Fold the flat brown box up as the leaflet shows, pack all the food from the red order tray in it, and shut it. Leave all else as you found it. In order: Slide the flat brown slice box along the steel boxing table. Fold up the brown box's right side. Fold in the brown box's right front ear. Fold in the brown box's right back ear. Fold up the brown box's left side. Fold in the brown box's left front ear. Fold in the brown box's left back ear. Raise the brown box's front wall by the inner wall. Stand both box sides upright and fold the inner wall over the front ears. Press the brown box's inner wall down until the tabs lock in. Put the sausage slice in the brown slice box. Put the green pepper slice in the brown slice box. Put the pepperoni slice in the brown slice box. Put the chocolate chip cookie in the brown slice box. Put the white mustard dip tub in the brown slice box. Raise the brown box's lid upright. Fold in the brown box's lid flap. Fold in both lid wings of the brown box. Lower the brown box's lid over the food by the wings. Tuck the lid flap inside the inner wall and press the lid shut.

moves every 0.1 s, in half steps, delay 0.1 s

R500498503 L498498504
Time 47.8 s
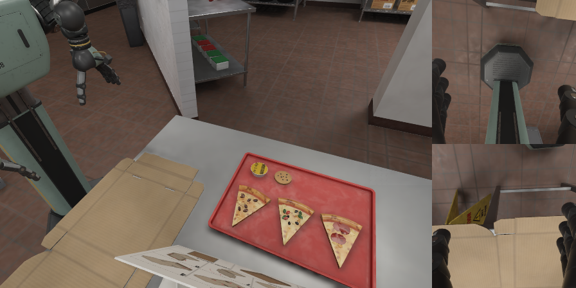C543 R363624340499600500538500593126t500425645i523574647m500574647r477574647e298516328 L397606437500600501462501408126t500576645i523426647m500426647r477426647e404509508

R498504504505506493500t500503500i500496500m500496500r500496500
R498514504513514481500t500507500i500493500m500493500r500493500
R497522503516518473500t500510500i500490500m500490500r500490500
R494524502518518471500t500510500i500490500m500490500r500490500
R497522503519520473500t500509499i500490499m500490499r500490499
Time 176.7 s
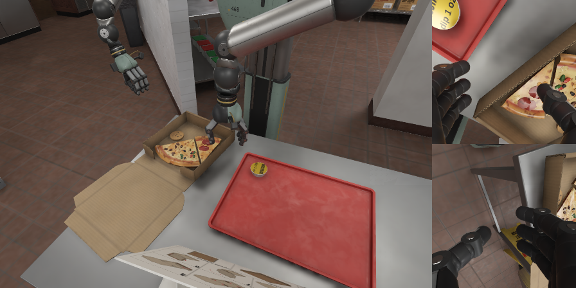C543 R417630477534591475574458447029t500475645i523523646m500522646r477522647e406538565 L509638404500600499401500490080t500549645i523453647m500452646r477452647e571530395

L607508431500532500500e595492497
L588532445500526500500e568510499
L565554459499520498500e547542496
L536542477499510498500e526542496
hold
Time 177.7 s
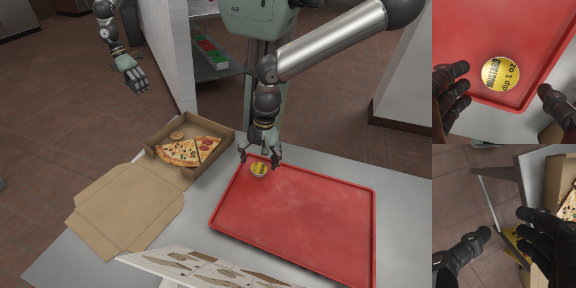C543 R417630477534591475574458447029t500475645i523523646m500522646r477522647e406538565 L533647388500600500401500514080t500549645i523452647m500452646r477452647e596535393

L506528500e496530498
L506540500e500542497
L504542502
L503532500
L501522502
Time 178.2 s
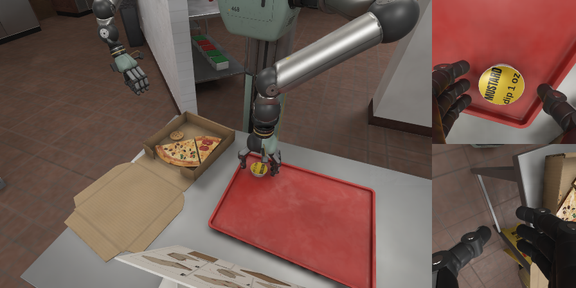C543 R417630477534591475574458447029t500475645i523523646m500522646r477522647e406538565 L533656388500600500401500514080t500549645i523452647m500452646r477452647e595542393

L503512503
hold
hold
L503498500t500496500i500503500m500504500r500503500
Lt500493500i500507500m500507500r500507500
Lt500490500i500510500m500510500r500510500
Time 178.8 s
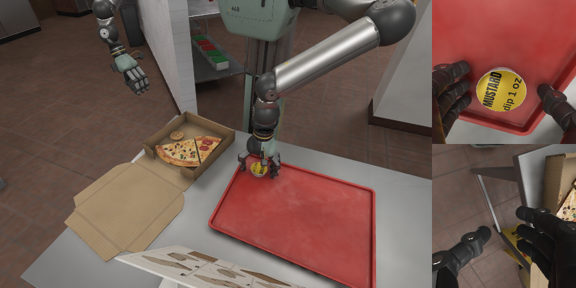C543 R417630477534591475574458447029t500475645i523523646m500522646r477522647e406538565 L533658388500600500401500514079t500549645i523453647m500452646r477452647e594544393

L501496502t500490500i500511500m500511500r500511500
Lt500491500i500512500m500512500r500512500
Lt500491500i500512500m500512500r500512500
Lt500490500i500505500m500505500r500505500
Lt500501500i500505500m500499500r500505500
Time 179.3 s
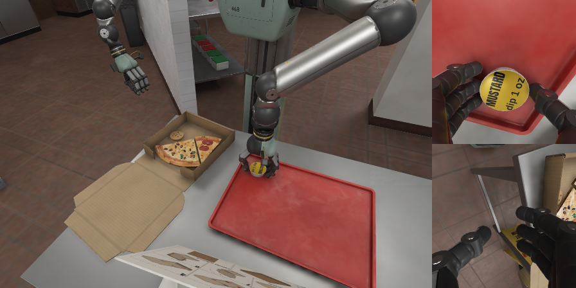C543 R417630477534591475574458447029t500475645i523523646m500522646r477522647e406538565 L533658388500600500401500514052t500537645i523468647m500467647r477468647e595544393

Lt500499500i500501500m500502500r500501500
Lt500496499i500502499m500506499r500502499
L501500502t500492498i500503499m500508499r500503499
Lt500491498
Lt500491499i500503500m500508499r500503500
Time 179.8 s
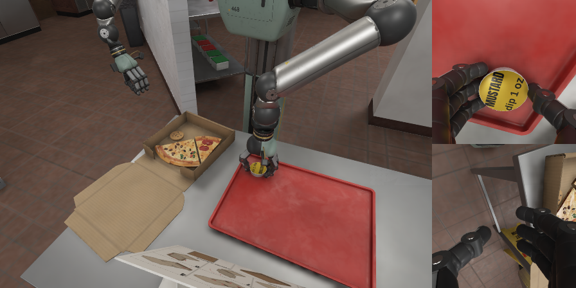C543 R417630477534591475574458447029t500475645i523523646m500522646r477522647e406538565 L533658388500600500401500514050t500534645i523473646m500467647r477473646e595544393

Lt500492499m500509499r500503500
Li500502500r500504500
Lm500510498
L503486503
L503464503
L498430504500496500500
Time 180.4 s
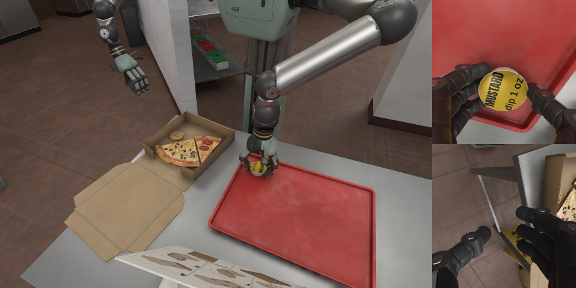C543 R417630477534591475574458447029t500475645i523523646m500522646r477522647e406538565 L533656389500600500401500514049t500534645i523475646m500467647r477474647e595543393

L494398508500490500500
L475402527500468500500
L448440553500432500500e453476498
L428476573502408499500
L421492577502400499500
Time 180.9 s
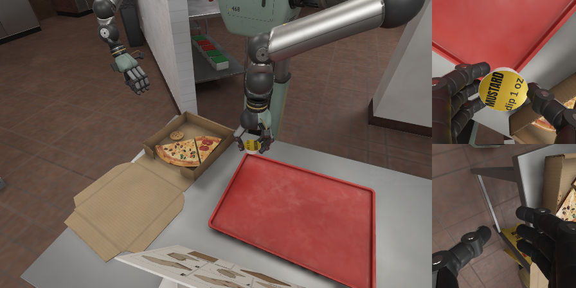C543 R417629477534591475574458447029t500475645i523523646m500522646r477522647e406538565 L525636396500600499402500478049t500534645i523475646m500467647r477474647e594534393

L421498577503396500500
L424500577501396502500
L426500577500400500500e407516512
L426498577501402502500e402488521
L427498574501402502500e401472530
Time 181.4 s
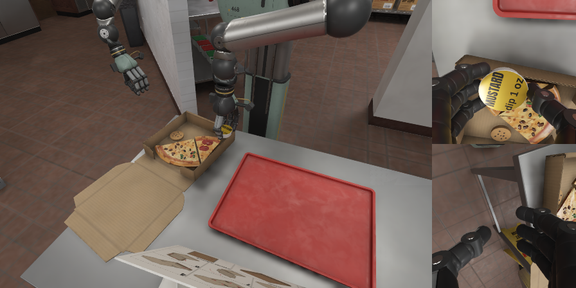C543 R417630477534591475574458447029t500475645i523523646m500522646r477522647e406538565 L503636417500600500461500408049t500534645i523475646m500467647r477474647e570539394

L425498575503400500500e397474539
L425498575502400499500e405492540
L424498574500398500500e406496547
L428504573501400502500e414508551
L433512569501406502500e421512553
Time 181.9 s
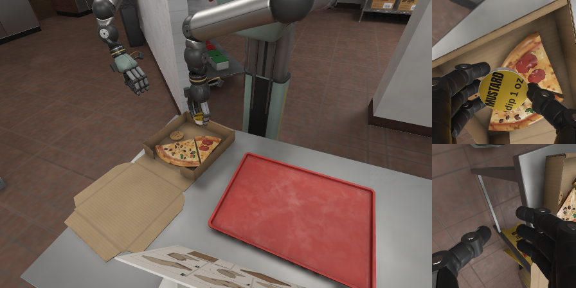C543 R416630477534591475574458447029t500475645i523523646m500522646r477522647e406539565 L482636437501600500551499414049t500534645i523475646m500467647r477474647e543534405

L449532555500426500500e434524546
L474554528500460500500e458536531
L494572508500486503500
L503572500
L504558499e494552505
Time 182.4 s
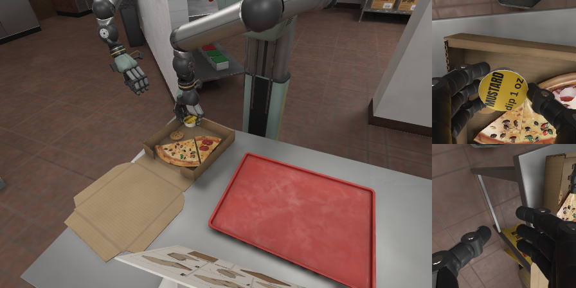C543 R416630477534591475574458447029t500475645i523523646m500522646r477522647e406538565 L472650446500600500583499445049t500534645i523475646m500467647r477474647e529542414

L503540500
L503522503500500500500
L504508502
hold
hold
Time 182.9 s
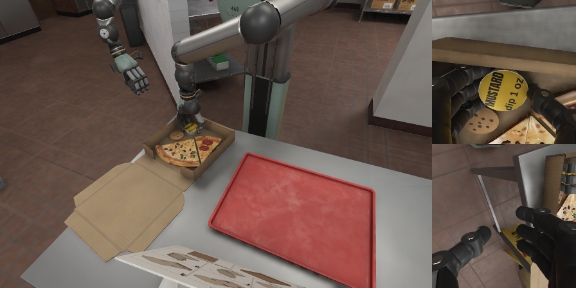C543 R416630478534591475574458447029t500475645i523523646m500522646r477522647e406538565 L472658447500600500583499445049t500534645i523475646m500467647r477474647e529550415

hold
hold
Lt500508500i500496500m500495500r500496500
Lt500509500
Lt500510501m500494501r500496500
Lt500507500i500497500m500495500r500496500
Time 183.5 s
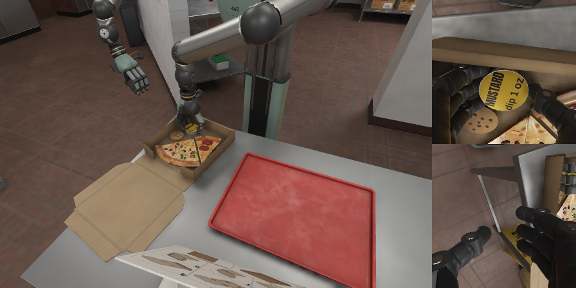C543 R416630477534591475574458447029t500475645i523523646m500522646r477522647e406538565 L472658446500600500583500445056t500538645i523473646m500464647r477471647e529550415

Lt500501500i500497500m500498500
hold
Lt500498500
Lt500498500
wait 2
R492506448487506498500 L503466500t500497500i500503501m500504500r500504500
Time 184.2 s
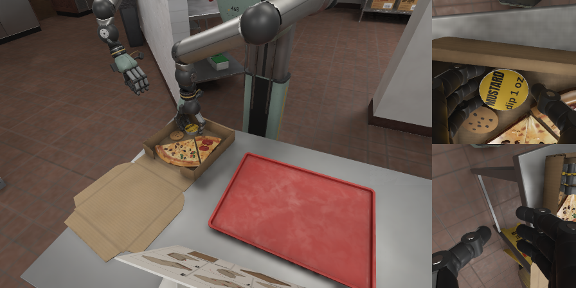C543 R416630477534591475574458447029t500475645i523523646m500522646r477522647e406538565 L472658446500600500583500445064t500542645i523469646m500461647r477468647e529550415

R482512394473514494500 L501432502t500494500i500506501m500507500r500507500
R479516375469516492500 L493422498500502500500t500490500i500510500m500510500r500510500
R478516374468516493500 L482426497500506500500t500488500i500506500m500511500r500505500
R478514374468516493500 L456440498500512503500t500488500i500506500m500512500r500505500
R478514376467518492500e499538435 L435462498499516508500t500488500i500503500m500506500r500504500
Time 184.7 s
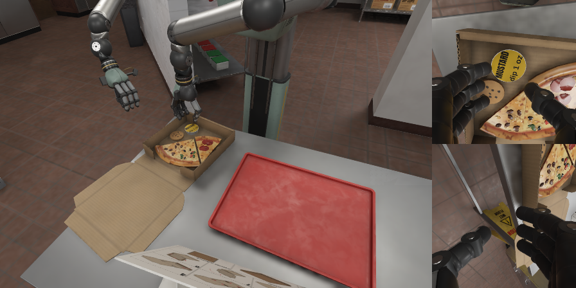C543 R411634448535580451564442450029t500475645i523523646m500522646r477522647e404544554 L469641446500600500581500442043t500532645i523477647m500471647r477476647e529541414

R478514376467518492500 L438488498495512534500t500494500m500506500
R479516375468518493500 L452508497492506558500t500495500m500504500
R483520377469516495500 L468522496493504565500t500497499i500502499m500504499r500502500e562534446
R484526387472514495500 L473530497493502559500t500498500i500501500r500501500
R480542409480512496500 L483536499494500539500
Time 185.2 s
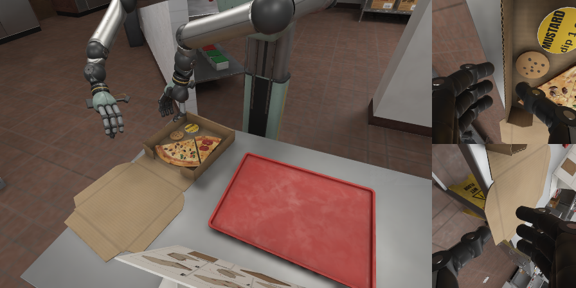C543 R405639415532561427553425461029t500475645i523523646m500522646r477522647e406557536 L453642445461592495571526434026t500523645i523480647m500480647r477480647e535541410

R479552430489508499500 L494540502497500518500
R481560448 L498542504
R486558459 L503538500
R495536476 L506522500
L506506500
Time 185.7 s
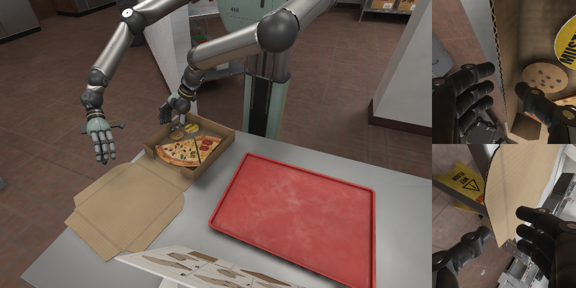C543 R400654398529555422550421464029t500475645i523523646m500522646r477522647e416573515 L451652445450586494567534434024t500522645i523480647m500480646r477480647e539552407

hold
hold
hold
hold
R504498499 L503500497
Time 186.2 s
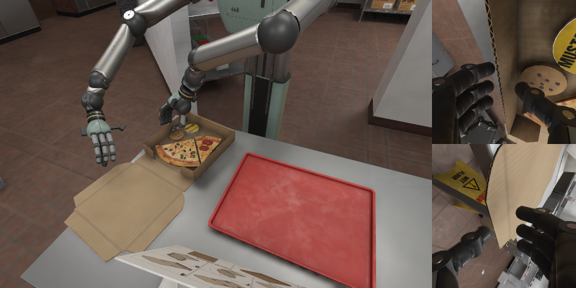C543 R400654398529555421550421464029t500475645i523523646m500522646r477522647e418574513 L451652445450586494567534434024t500522645i523480647m500480646r477480647e539553407

R504496499
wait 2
R504496502
hold
Lt500496500i500504500m500503501r500503500
Lt500494500i500506500m500504501r500505500
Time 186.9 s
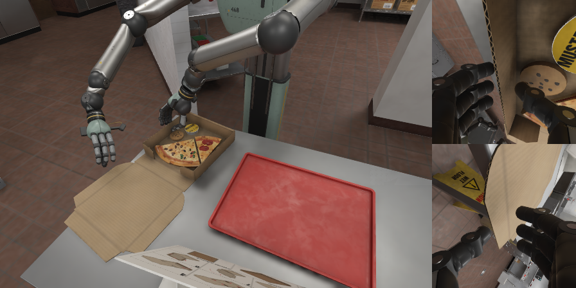C543 R400654397529555421550422464029t500475645i523523646m500522646r477522647e418574513 L451652445450586494567534434024t500522645i523480647m500480646r477480647e539553407

L503496500m500505500r500505500
Lt500494500i500506500m500506500r500505500
L503498500t500494500i500506500m500506500r500505500
Lt500495500i500506500m500506500r500505500
Lt500494500i500506500m500506500r500505500
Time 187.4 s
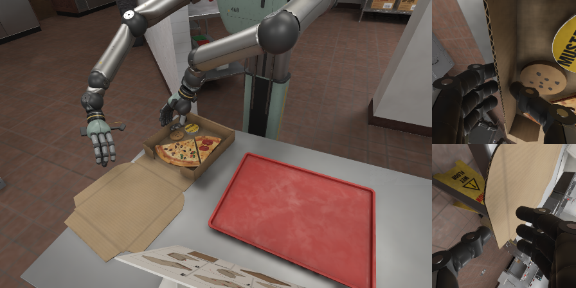C543 R400654397529555421550422464029t500475645i523523646m500522646r477522647e418574513 L451652445450586494567534434010t500515645i523488647m500487647r477487647e539553407

Lt500494500i500506500m500506500r500505500
Lt500500499m500506500r500505500
L501498502501500502500t500498499i500502499m500501499r500501500
Lt500487493i500508496m500506496r500505497
Lt500475486i500513493m500511494r500511494
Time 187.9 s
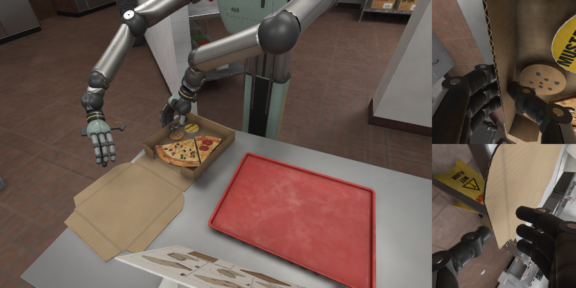C543 R400654397529555421550422464029t500475645i523523646m500522646r477522647e418574513 L451652445450586494567534434002t500513646i523494648m500493647r477493647e539553407

Lt500468480i500517491m500516492r500515492
Lt500470481
Lt500471482
Li500517491
hold
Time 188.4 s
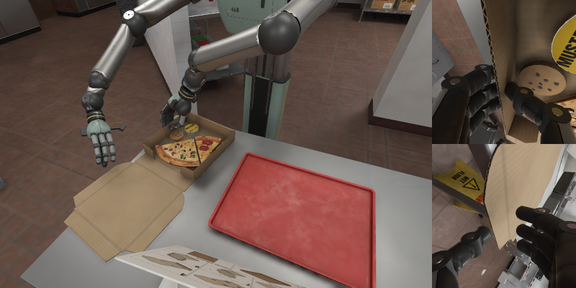C543 R400654397529555421550422464029t500475645i523523646m500522646r477522647e418574513 L451652445450586494567535434000t500509644i523494647m500494646r477494646e539553407

L503496500
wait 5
L504496502
hold
hold
hold
L506486498
L509476495e505480496
L509468495
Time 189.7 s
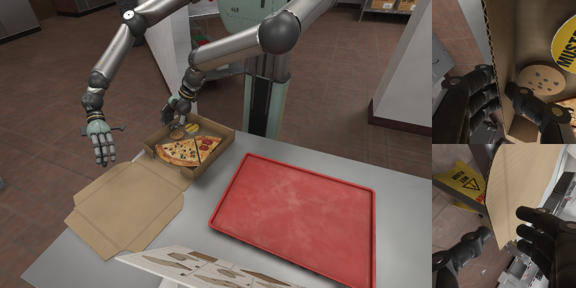C543 R400654397529555421550422464029t500475645i523523646m500522646r477522647e418574513 L451651445450586494567535434000t500509644i523494647m500494646r477494646e540552407

L507466496
R506498500 L507470496t500472483i500518490
R507496496 L506476498
R518496490 L504486499
R530496482
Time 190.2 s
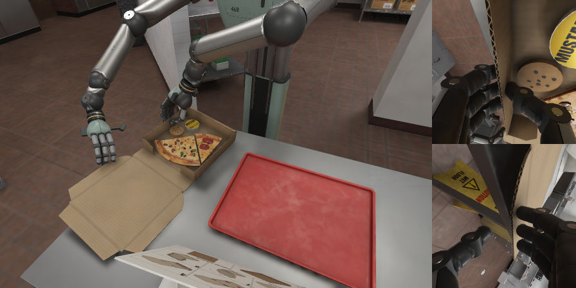C543 R400654397529555421550421464029t500475645i523523646m500522646r477522647e418574512 L452644443449586494567535434000t500509644i523494647m500494646r477495645e542547405

R540498476
R543498473 L504494502
R542498475 L504496502
R535496480497500500500 L501500502i500519490r500512495
R521486490484494503500 L500508503
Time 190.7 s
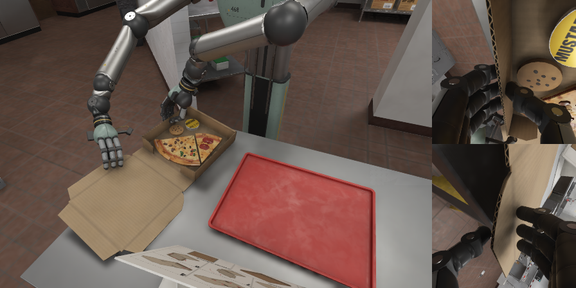C543 R409654390529555421550422464029t500475645i523523646m500522646r477522647e420575509 L453643443449586494567535434000t500509644i523494647m500494646r477495645e542547405

R507472496471488506500 L498518504
R500452497465486509500 L498526504
R498432491462488511500 L500528506
R499424490462488511500 L501526504
R504426489464486510500 L503520503e494510505
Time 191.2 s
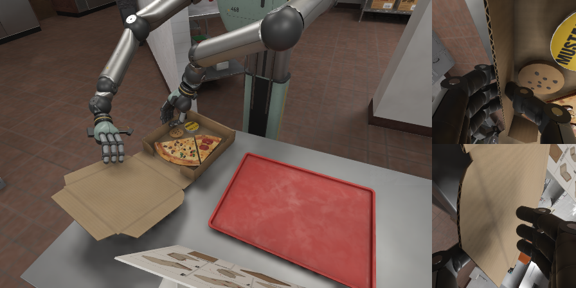C543 R411644388534536413557419488030t500475645i523523646m500522646r477522647e420578513 L451649444449586494567535434000t500509644i523494647m500494646r477494646e540551406

R508428493466484513500 L503512503r500514493
R511434501468484518500 L503506500
R515440508470484521500t500502500
R518442511473482521500
R517442514474482522500
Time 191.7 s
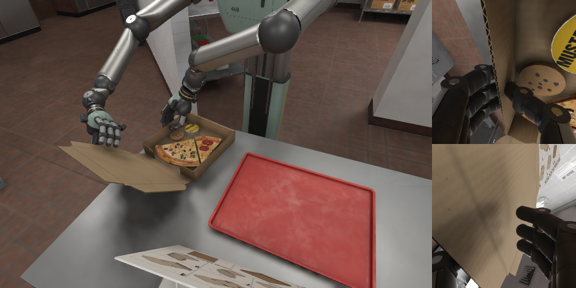C543 R413626386543514411567429521030t500474645i523523646m500522646r477522647e419578514 L451652444449586494567534434000t500508644i523494647m500494646r477494646e539552407

R519444516474482525500e496484490
R520446514474482525500t500502500
R519442513473482524500
R519444513474482522500
R517448514476484521500
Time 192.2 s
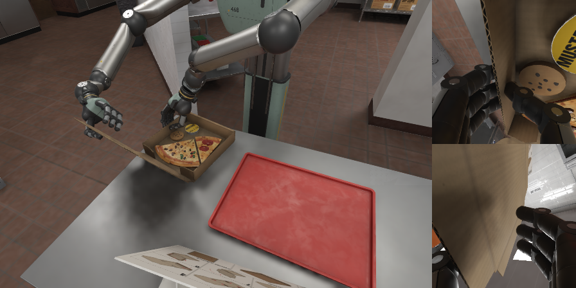C543 R417611390556504417574453548029t500475645i523523646m500522646r477522647e417573514 L451652444450586494567534434000t500508644i523494647m500494646r477494646e539552407

R514466509485490513500
R507486505494496505500
hold
hold
Lt500473484i500519490m500516492r500515492
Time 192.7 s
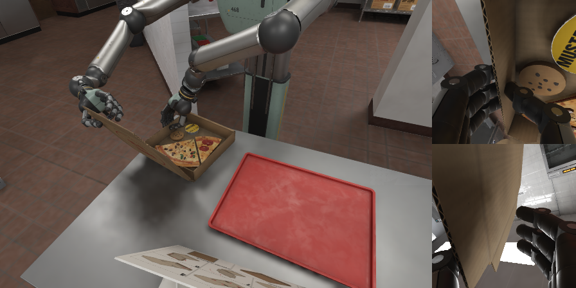C543 R419605392562500422574467558029t500476645i523523646m500522646r477522647e416571514 L451652444450586494567534434000t500508644i523494647m500494646r477494646e539552407

hold
hold
R507496502
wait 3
R516480512489498512500 Lt500486493i500510495m500508496r500508496
R528464526479496521500t500501499 Lt500501500i500501500m500501500r500501500
